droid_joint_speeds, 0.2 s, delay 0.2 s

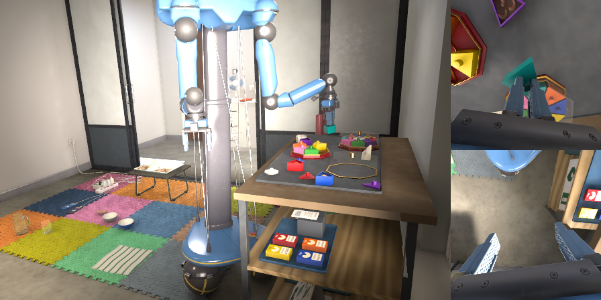R joints 11 -10 120 2 -109 20, 384 -238 936, 2 0 -100, 51 86 1, 94. L joints 53 0 117 -1 -113 -30, 309 527 953, 2 4 -100, -39 92 3, 13. Torso joints 775. Base. Camera 1707 -623 1268, -90 35 -25, 37 93 -5

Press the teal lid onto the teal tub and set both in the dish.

[0.00, 0.00, 0.00, 0.00, 0.00, 0.00, 0.00, -0.63, -0.29, 0.23, 0.00, 0.00, 0.40, 1.00, 0.000, 0.000, 0.000, 0.00]
